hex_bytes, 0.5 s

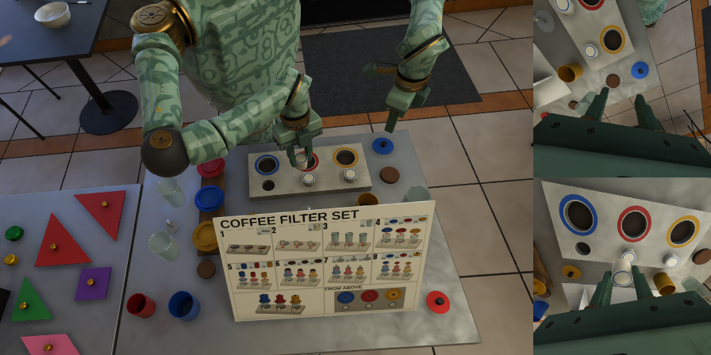R 24 707 481, 7 98 -18, 91 1 41, 34. L 256 640 536, 0 100 1, 57 0 82, 47. Base. Camera 838, -8 85 52, 100 9 0

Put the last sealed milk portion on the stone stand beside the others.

84E873860800800800BFA80080080080080080093B800800800
